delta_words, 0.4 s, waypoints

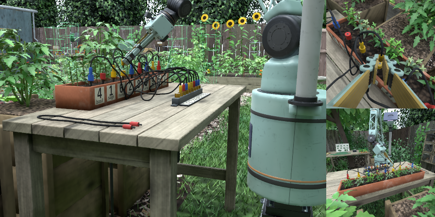R -157 57 1507, -68 71 -20, -29 0 96, 11. Camera 228, 0 18 98, 100 -1 0

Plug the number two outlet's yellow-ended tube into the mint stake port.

R down 13 cw 1 close 11
